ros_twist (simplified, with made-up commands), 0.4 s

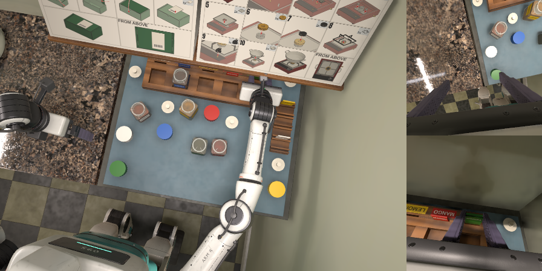R 821 -340 107, 71 6 -70, 9 -100 0, 43. L 440 175 279, 0 0 -100, 0 -100 0, 128. Base. Camera 401 -239 1158, 15 3 -99, 26 -96 1

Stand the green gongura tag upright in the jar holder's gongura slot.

right_twist: {linear: {x: 0.001, y: 0.002, z: 0.000}, angular: {x: 0.00, y: 0.00, z: 0.00}}
right_gripper: {position: 0.033}
left_twist: {linear: {x: 0.000, y: 0.000, z: 0.000}, angular: {x: 0.00, y: 0.00, z: 0.00}}
left_gripper: {position: 0.128}
cmd_vel: {linear: {x: 0.000, y: 0.000}, angular: {z: 0.000}}
